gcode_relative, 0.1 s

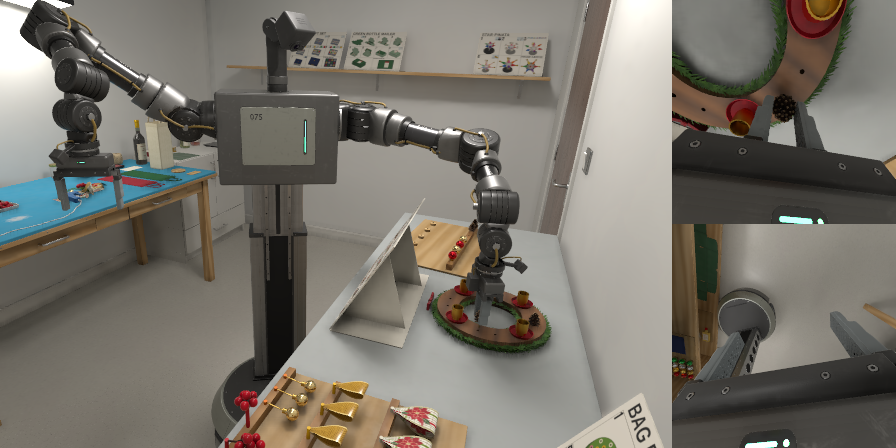R 345 -452 314, 0 0 -100, 0 -100 0, 110. L 555 480 70, 0 0 -100, 98 -19 0, 27. Base. Camera 1397 -43 645, -92 16 -35, 16 99 3

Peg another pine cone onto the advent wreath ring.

T2 G91 G1 X0.0 Y-0.2 Z-4.1 A0.0 B0.0 C0.0 S0.2
